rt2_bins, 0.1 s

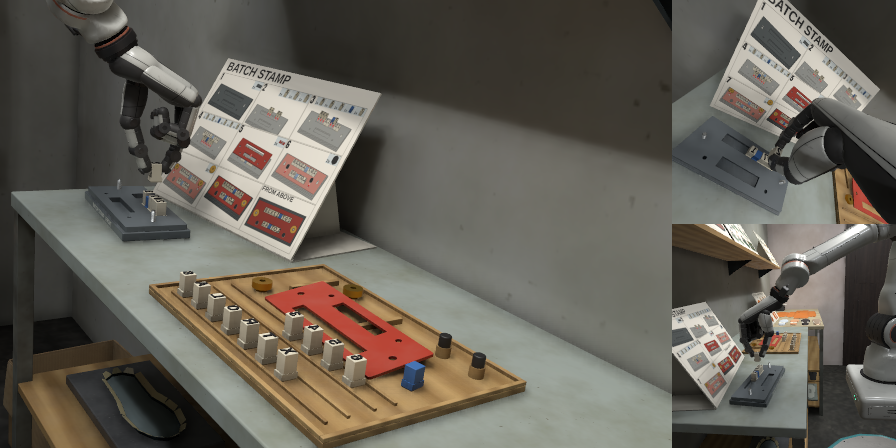R 520 121 107, 0 -2 -100, 100 -8 0, 0, tips 30 48 176, 29 82 177, 7 58 91, -14 54 83, -30 53 77. Base. Camera 16 -1037 388, 58 76 -27, 81 -57 12

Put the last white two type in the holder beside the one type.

0 129 143 121 128 128 128 255 128 128 128 128 128 128 128 128 128 128 128 128 128 128 128 128 128 128
